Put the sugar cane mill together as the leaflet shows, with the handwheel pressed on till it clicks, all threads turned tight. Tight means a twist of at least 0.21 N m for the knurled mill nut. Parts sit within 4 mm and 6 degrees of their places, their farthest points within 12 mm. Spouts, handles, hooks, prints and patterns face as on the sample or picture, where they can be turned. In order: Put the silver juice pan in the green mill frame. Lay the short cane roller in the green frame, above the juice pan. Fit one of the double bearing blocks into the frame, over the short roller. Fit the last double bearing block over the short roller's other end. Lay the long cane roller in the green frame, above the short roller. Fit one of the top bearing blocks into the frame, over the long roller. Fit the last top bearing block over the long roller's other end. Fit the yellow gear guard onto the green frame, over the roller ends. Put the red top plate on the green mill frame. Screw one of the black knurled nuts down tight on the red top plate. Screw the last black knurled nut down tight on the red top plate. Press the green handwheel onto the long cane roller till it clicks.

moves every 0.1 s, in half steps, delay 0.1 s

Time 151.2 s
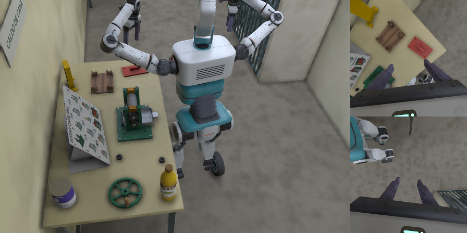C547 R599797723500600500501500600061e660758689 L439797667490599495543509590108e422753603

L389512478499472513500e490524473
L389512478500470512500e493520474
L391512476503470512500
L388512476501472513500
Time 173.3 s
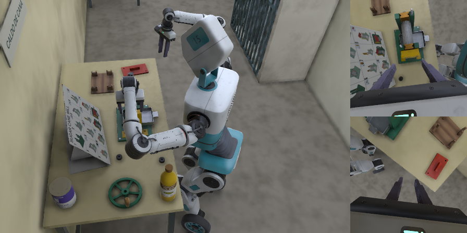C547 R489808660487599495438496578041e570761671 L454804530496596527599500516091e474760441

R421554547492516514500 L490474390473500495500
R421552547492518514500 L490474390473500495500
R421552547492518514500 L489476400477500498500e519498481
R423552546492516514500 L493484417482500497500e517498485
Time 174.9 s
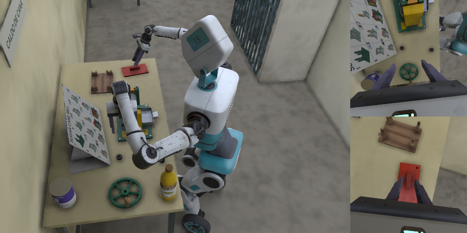C547 R443848687460591487468500595041e538781666 L451797493500600500599500516091e481762432

hold
R500508500
R500518500
R498528501
R497536502
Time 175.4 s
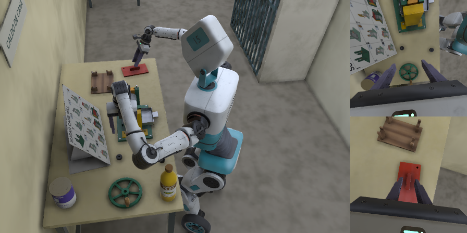C547 R443851687460591487468500595041e538781666 L451797493500600500599500516091e481762432

R498538501
R500534500
R500528500
R500520500
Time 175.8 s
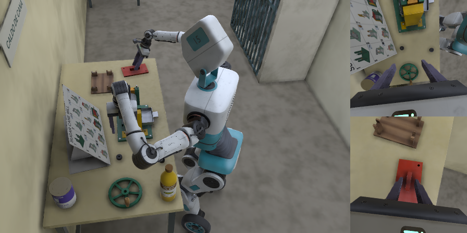C547 R443859688460591487468500595041e537785666 L451797493500600500599500516091e481762432

R500510500
R500502500
hold
R500500500500500500494
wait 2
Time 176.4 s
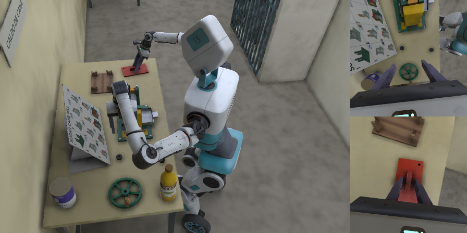C547 R442861687460591487468500595041e537787666 L451797493500600500599500516091e481762432

R500500500500500500494
hold
R500500500500500500494
hold
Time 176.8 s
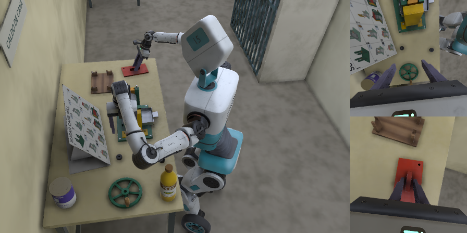C547 R442861687460591487468500595031e537787666 L451797493500600500599500516091e481762432

R500500500500500500494
hold
R500500500500500500494
hold
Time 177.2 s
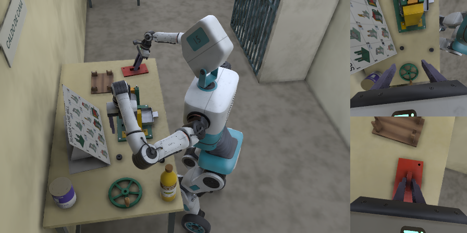C547 R442861687460591487468500595019e537787666 L451797493500600500599500516091e481762432

R500500500500500500495
hold
R500500500500500500495
R500500500500500500504
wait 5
R500488500
R499474498
R497448492500496500500e504468500
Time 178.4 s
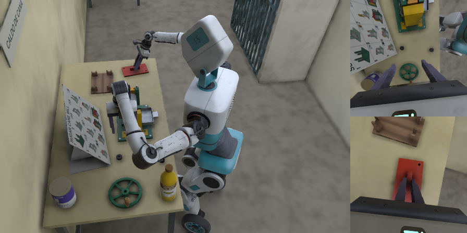C547 R443860688461591487468500595015e537786666 L451797493500600500599500516091e481762432

R499430479502492499500
R498418456503484498500
R497422436503476498500
R495426421503470498500
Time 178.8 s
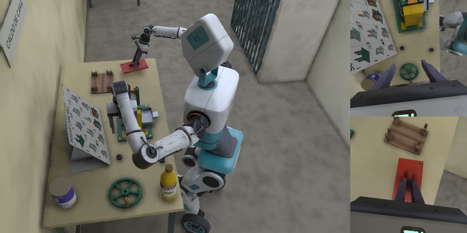C547 R442845681463592485459499591015e538779666 L451797493500600500599500516091e481761431

R496434411504468495500
R495434406504466495500
R496434408502466496500
R496436408502466496500e476466473
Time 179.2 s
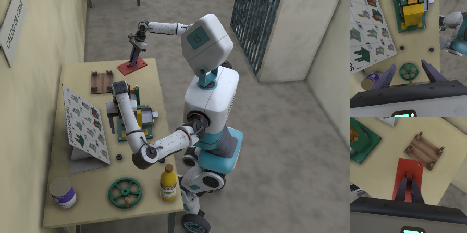C547 R441831661471594480438498579015e536771664 L451797493500600500599500516091e481761431

R496438408501466497500e473464468
R497440405501464497500
R497440405499464498500
R496444403499464498500
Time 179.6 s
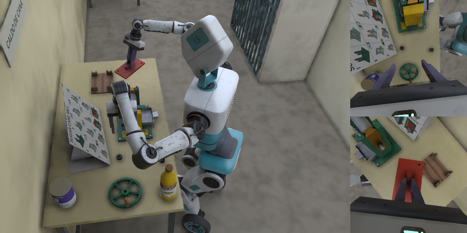C547 R440818641480595474419499559015e530764657 L451797493500600500599500516091e481762432

R496446403499464498500
R496448403496464498500
R496450403494464499500
R495454402496464500500
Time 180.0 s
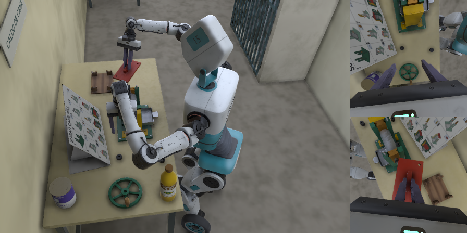C547 R439807619490594468406502535015e521759647 L451797493500600500599500516091e481762432

R497456401496462500500
R497456401494462501500
R496458403492464503500
R496460408492466503500
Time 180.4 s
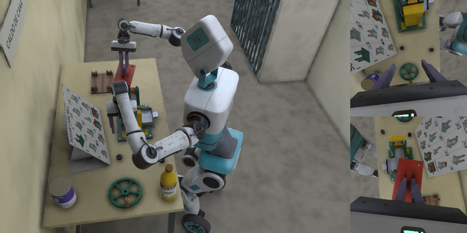C547 R439798598499593463400502506015e512757632 L451797493500600500599500516091e481762432

R497466412492470503500
R498492433494476501500
R498522459496484500500
R498530482
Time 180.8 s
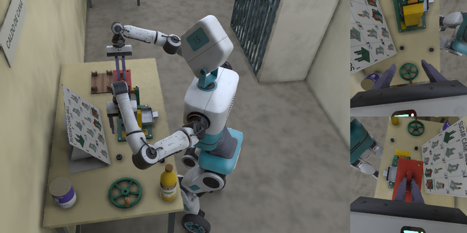C547 R438794581507591459401501485015e505757614 L451797493500600500599500516091e481762432

R500524496
R503514501498500501500
R501510502
R501504502
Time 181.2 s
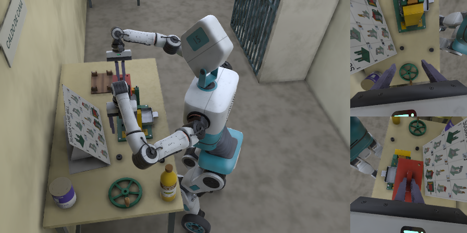C547 R438800579507591458401500483015e504760617 L451797493500600500599500516091e481762432

hold
hold
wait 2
R507500496
R516502488
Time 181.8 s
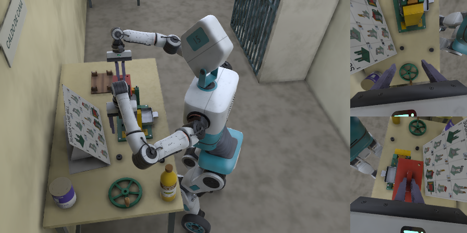C547 R438800580507591458401500483015e505760618 L451797493500600500599500516091e481762432

R529502482e518486540
R537502477
R541504474
R538506474
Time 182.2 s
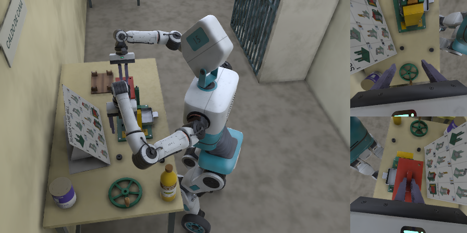C547 R443802576507591458401500484015e508758626 L451797493500600500599500516091e481762432

R531506478
R524506482
R515508490
R507508496
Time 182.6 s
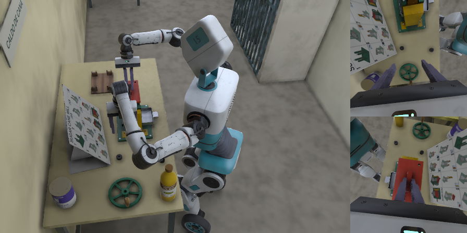C547 R450804571507591458401500483015e511757632 L451797493500600500599500516091e481762432

R502510499
R500510500
R501508502
R501506502
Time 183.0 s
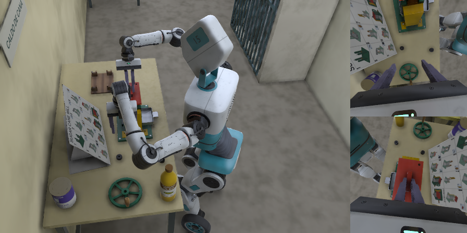C547 R451806570507591458401500484015e511759633 L451797493500600500599500516091e481762432

hold
hold
hold
R502496499
R502498499
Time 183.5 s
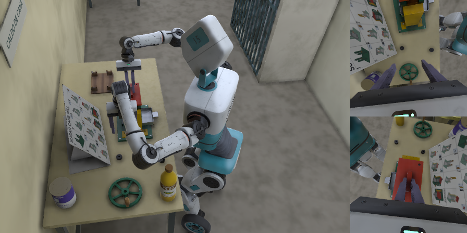C547 R451808570507591458401500483015e511759634 L451797493500600500599500516091e481762432

R500504500
R498512501
R500518500
R501518502
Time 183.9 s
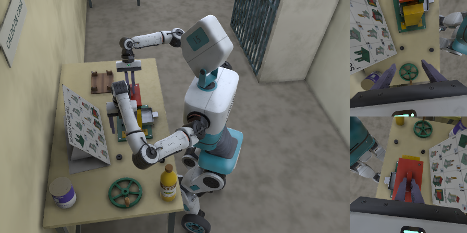C547 R451809570507591458401500483015e511760634 L451797493500600500599500516091e481762432

R501514502
R500508500
R500502500
hold
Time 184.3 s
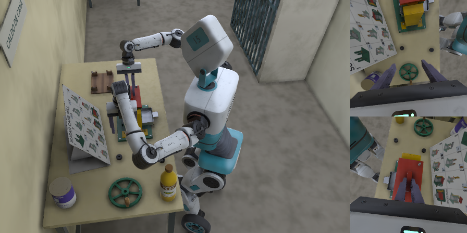C547 R451813570507591458401500484015e511762635 L451797493500600500599500516091e481762432

hold
R500502500500500500510
R500502500500500500509
hold
hold
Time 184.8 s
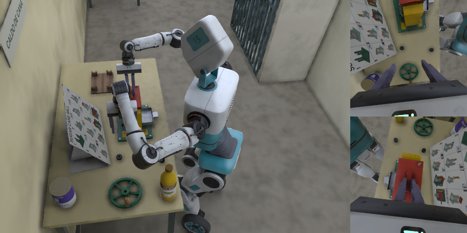C547 R451813570507591458401500483016e511762635 L451797493500600500599500516091e481762432

hold
hold
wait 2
R500490500 L498492501500496500500
R500476500 L497488502500490500496
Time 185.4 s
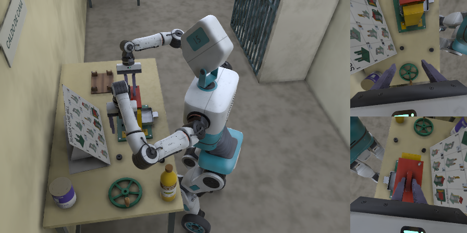C547 R451813570507591458401500483024e511762635 L451797493500600500599500516091e481762432

R504454502 L493508504500478500500
R508440509503500501500 L488536507500464500500
R523440528506500501500 L485558510500450500500
R541450550507500500500e536464532 L481570512500440500500
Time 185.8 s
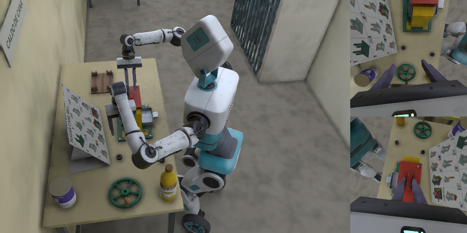C547 R452802572506591460401500483024e512758634 L449801494500600500593500537087e480762432

R554468570510500501500 L481574514500438500496
R562484579513500501500 L481574512501438502500
R565492584514500500500 L481576512501436502496
R565492584514500500500 L480576513501436502500e493510504
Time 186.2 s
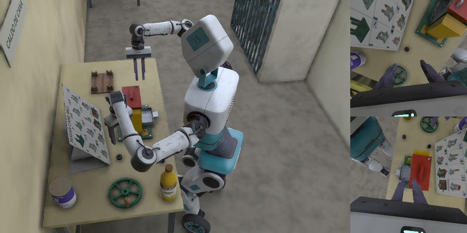C547 R464796587505594467401500484024e522752644 L445817497500600500566500575079e479766432

R565492584514500500500 L480576513500438500496
R565492584514500500500e569492546 L480574513500438500500
R566490583514500500500e572494542 L481578512501438502496
R566490583513500501500e570502541 L481580512501442502500
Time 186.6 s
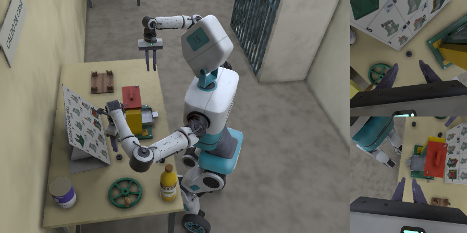C547 R479794606503597477401500484024e537750656 L441834500501600500524500597071e476769434

R565490584513500501500e568508537 L488576510501456502496
R565490584514500500500e565510532 L492568505501474502500
R565490582514500500500e565512528 L497548502500488500496
R564490583514500500500e567512524 L500528500500496500500
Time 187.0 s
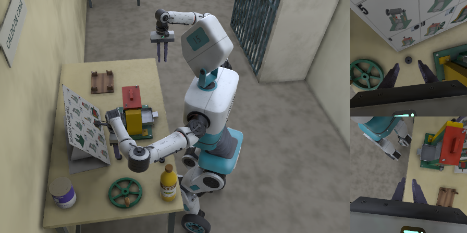C547 R493792624501599487401499485024e553752664 L438850501500600500495500600063e474772436

R565492584514500500500e570508517 L500512500501500502496
R563494581514500500500e572506514
R550510565512500500500e563510510 L500500500500500500496
R536528546509500499500e547520511
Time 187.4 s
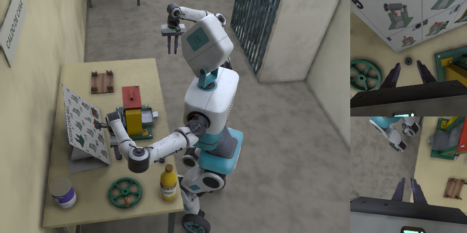C547 R507791642500600497401499485024e569754669 L438853501500600500494500600055e473773436

R519532526 L500500500500500500496
R506524510
R501514502
hold
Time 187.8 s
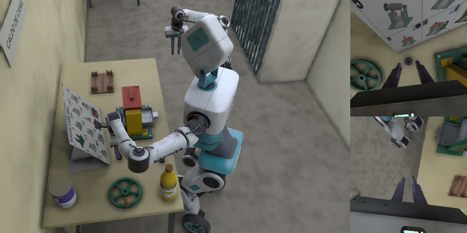C547 R511797647500600500401500485024e576759671 L438853501500600500494500600051e473773436

hold
hold
L500508500
L500516500500502500500
L497526499
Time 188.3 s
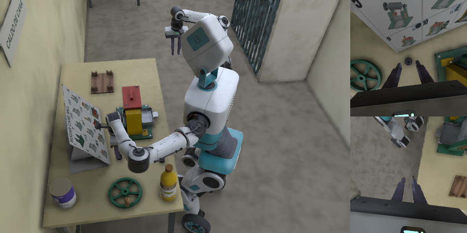C547 R511797647500600500401500485024e576759671 L438854501500600500495500600051e473774436

L497534499
L500534500
L500530500500502500500
L500524500
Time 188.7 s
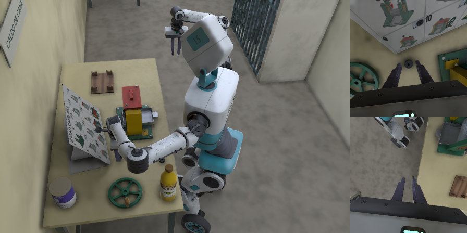C547 R511797647500600500401500485024e576759671 L438861501500600500495500600051e472776436

L500520500
hold
L500502500
L501500502500500500496
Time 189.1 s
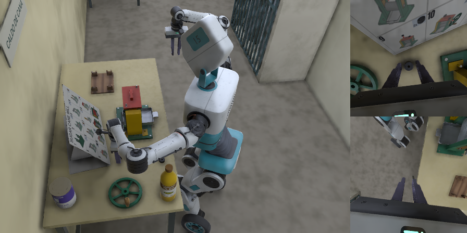C547 R511797647500600500401500485024e576759671 L438864501500600500496500600051e471777437

hold
L500500500
L500500500500500500496
L500500500500500500496
L500500500500500500496
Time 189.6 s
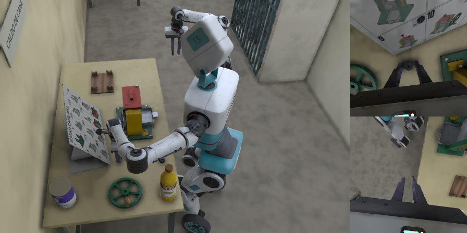C547 R511797647500600500401500485024e576759671 L438864501500600500496500600045e471777437

L500500500500500500496
L500500500500500500496
L500500500500500500496
L500500500500500500496
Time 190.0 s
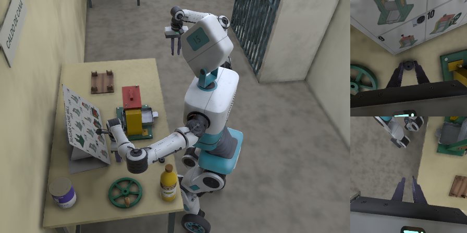C547 R511797647500600500401500485024e576759671 L438864501500600500496500600037e471777437

L500500500500500500496
L500500500500500500496
L500500500500500500496
hold
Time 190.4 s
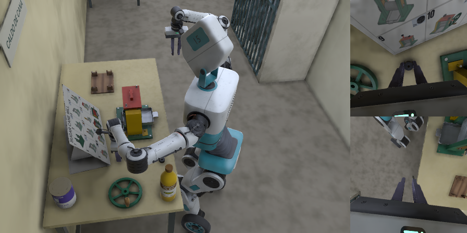C547 R511797647500600500401500485024e576759671 L438864501500600500496500600029e471777437

L500500500500500500496
hold
L500500500500500500505
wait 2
L500488500
L500474500
L500450504500496500500
L502432515500492500500
